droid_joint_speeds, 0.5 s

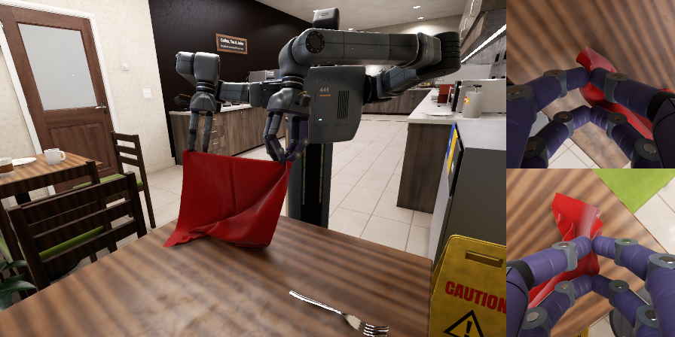R joints 89 147 -70 136 -86 87 -12, 266 -541 1007, 22 -21 -95, -97 -5 -22, 0, tips 22 -7 176, 22 10 176, -22 7 176, -22 -5 176. L joints 106 -5 -89 79 -86 79 3, 464 -310 1008, 21 -21 -95, 10 -97 24, 0, tips 22 8 177, 22 -10 177, -22 -7 177, -22 7 177. Torso joints 546. Camera 1090 -485 1194, -94 14 -32, 16 99 -4

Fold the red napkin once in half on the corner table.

[0.26, -0.04, 0.55, 0.10, 0.28, 0.56, 0.19, 1.00, 0.000, 0.000, 0.000, 0.000, 0.000, 0.000, 0.000, 0.000, 0.000, 0.000, 0.000, 0.000, 0.21, 0.32, 0.23, 0.45, -0.02, 0.01, 0.12, 1.00, 0.000, 0.000, 0.001, 0.000, 0.004, -0.002, 0.000, 0.004, -0.002, 0.000, -0.004, -0.002, 0.003]
